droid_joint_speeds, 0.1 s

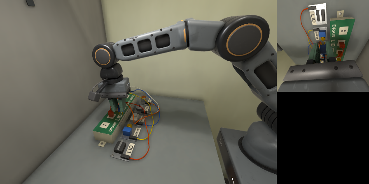R joints -6 37 66 3 82 91, 592 69 156, -10 3 -99, 99 9 -9, 20. Torso joints 412. Base. Camera 403 412 424, 27 -83 -48, -96 -29 -4

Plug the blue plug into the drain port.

[-0.41, 0.64, -0.96, -1.06, 0.48, 0.70, 0.99, 0.000, 0.000, 0.000, 0.00]
